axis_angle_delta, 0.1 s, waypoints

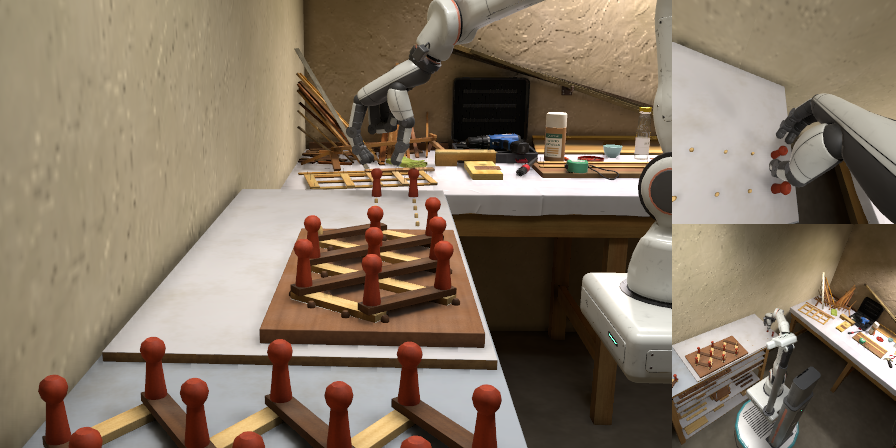R 540 -313 102, 0 1 -100, 90 -43 -1, 43, tips 22 34 176, 34 98 178, 9 99 178, -14 57 94, -31 56 84. Base. Camera 543 1243 363, 5 -97 -25, -100 -5 -1

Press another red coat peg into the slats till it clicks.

position: 0.6 -2.6 -0.6; rotation: -0.21 0.00 -0.98 4.6; gripper: 4.2; thumb: 0.0 0.0 0.0; index: -0.1 0.0 0.0; ring: 0.0 0.0 0.0; little: 0.0 0.0 0.0
base: 0.0 0.0 0.0
